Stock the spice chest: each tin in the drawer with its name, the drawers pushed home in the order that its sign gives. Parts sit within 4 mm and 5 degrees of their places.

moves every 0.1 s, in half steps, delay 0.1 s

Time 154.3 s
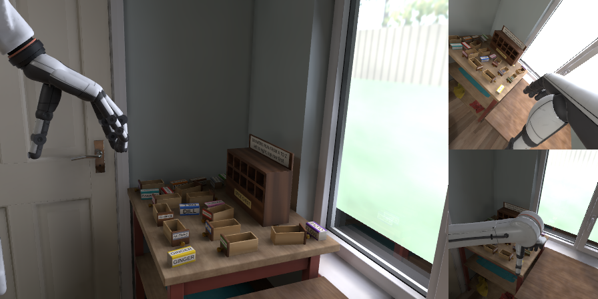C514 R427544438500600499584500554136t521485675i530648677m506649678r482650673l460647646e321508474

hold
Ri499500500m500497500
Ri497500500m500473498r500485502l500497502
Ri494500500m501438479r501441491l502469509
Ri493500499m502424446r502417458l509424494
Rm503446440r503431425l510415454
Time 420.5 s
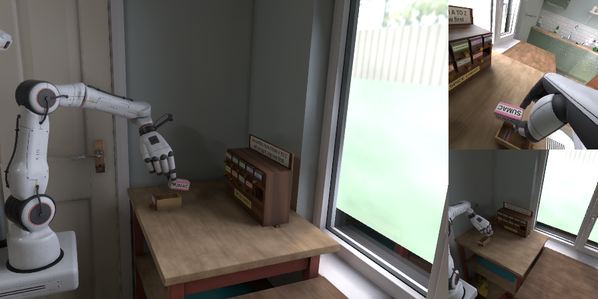C514 R453612594525596511539500408016t521540677i521592678m510563591r486559580l469559573e361531533

R456514510497502510500
R479520503499502506500
R494512499
R499502496
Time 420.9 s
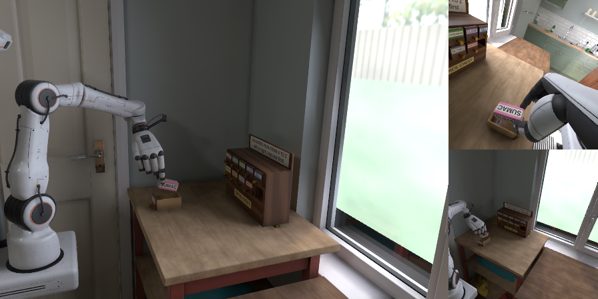C514 R444614596520598508537500407017t521540677i521592678m509564589r486560580l469559572e360531534

hold
hold
hold
R498520500
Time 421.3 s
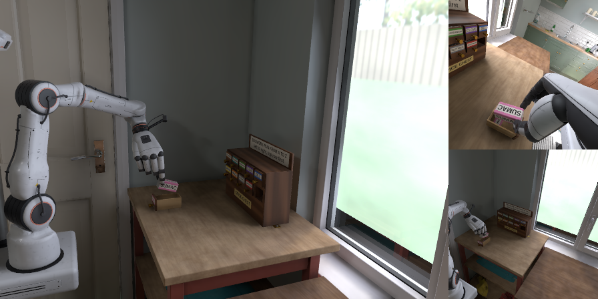C514 R444614595519598508537500407017t521540677i521592678m509564589r486560580l469559572e360531534

R498540500500500498500
R498550498
R498546498
R500536498
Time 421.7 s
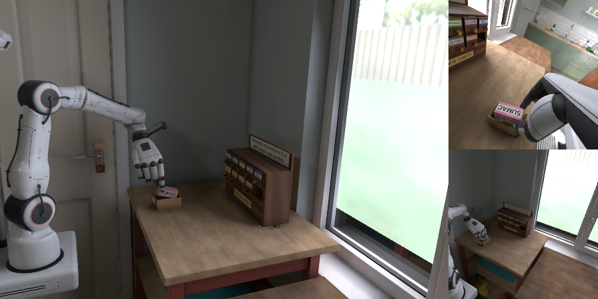C514 R444623596520598508537500407017t521540677i521592678m509564589r486560580l469559572e361531536

R500526498
R502518498
R502512498
R502506498
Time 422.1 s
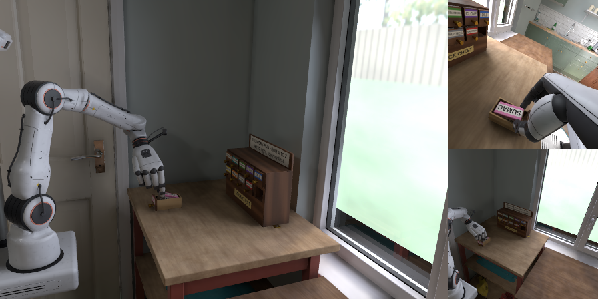C514 R444629596520598508537500407017t521540677i521592678m509564589r486560580l469559572e362531538

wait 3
Rt501508498i501493498
Rt500501500i500499500
R498496498t500499500i500501500
Rt500498500i500501500
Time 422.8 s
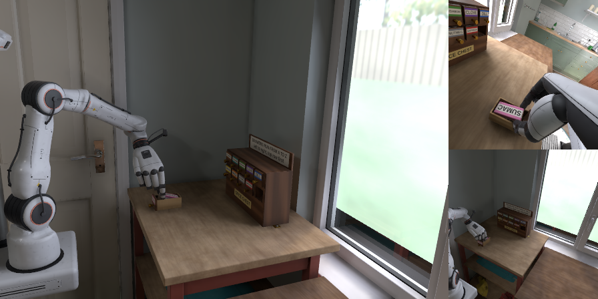C514 R444629596520598508537500407019t521539677i521594678m509564589r486560580l469559572e363531538

R500498498t500498500i500502500
Rt500498500i500502500
Rt500493500i500508500m500497504r500499502l500498504
R498498498502500498500t500488500i500512500m500499505r500497509
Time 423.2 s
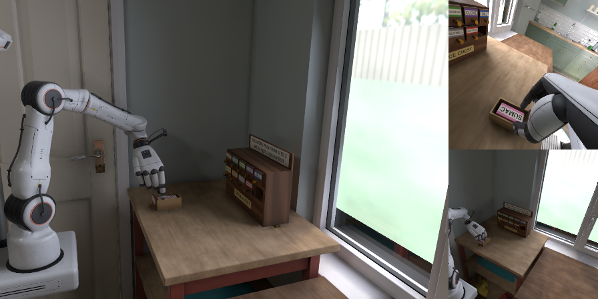C514 R445629596520598508537500407022t521537677i521596678m509564589r486560580l469559573e363531538

R495500495505500491500m500497511r500498508l501496505
R489502492507500481500m500499510r500499505l501499506
R485500492510500477500m500500509r500500503l501499505
R485500494510500477500m500501505r500500503l501500505
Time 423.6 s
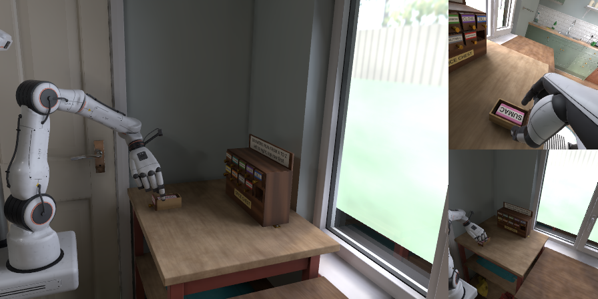C514 R443630595529595512537500407037t521526677i521607678m509561601r486557588l469556580e360531535

R491508495507500483500r500500503
R495518495503500490500r500500503l500500502
R497522495503500496500l500500501
R498520498m500500501r500500502l500500501
